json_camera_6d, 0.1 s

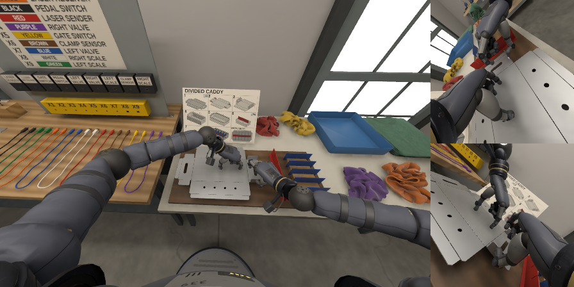R 165 135 633, -22 29 93, -41 -90 18, 32, tips 17 14 108, 15 80 111, 6 44 74, -10 40 66, -22 39 60. L 72 114 678, 0 67 74, -100 -3 3, 50, tips 15 -3 124, 14 -91 125, 6 -44 73, -9 -41 65, -21 -40 58. Base. Camera 1393, 0 -68 -73
{"right": {"position": [0.165, 0.135, 0.633], "rotation": [-0.887, 0.340, -0.314, -0.407, -0.895, 0.181], "gripper": 0.032, "thumb": [0.017, 0.014, 0.108], "index": [0.015, 0.080, 0.111], "middle": [0.006, 0.044, 0.074], "ring": [-0.010, 0.040, 0.066], "little": [-0.022, 0.039, 0.060]}, "left": {"position": [0.072, 0.114, 0.678], "rotation": [-0.037, 0.741, -0.670, -0.999, -0.025, 0.028], "gripper": 0.050, "thumb": [0.015, -0.003, 0.124], "index": [0.014, -0.091, 0.125], "middle": [0.006, -0.044, 0.073], "ring": [-0.009, -0.041, 0.065], "little": [-0.021, -0.040, 0.058]}, "base": [0.000, 0.000, 0.000]}

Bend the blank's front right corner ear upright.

{"right": {"position": [0.166, 0.133, 0.638], "rotation": [-0.887, 0.341, -0.312, -0.409, -0.894, 0.184], "gripper": 0.029, "thumb": [0.013, 0.017, 0.107], "index": [0.015, 0.080, 0.111], "middle": [0.006, 0.043, 0.074], "ring": [-0.010, 0.040, 0.066], "little": [-0.022, 0.039, 0.060]}, "left": {"position": [0.069, 0.127, 0.691], "rotation": [-0.042, 0.734, -0.678, -0.999, -0.034, 0.025], "gripper": 0.052, "thumb": [0.015, -0.001, 0.124], "index": [0.015, -0.093, 0.125], "middle": [0.006, -0.044, 0.073], "ring": [-0.009, -0.041, 0.065], "little": [-0.021, -0.040, 0.058]}, "base": [0.000, 0.000, 0.000]}
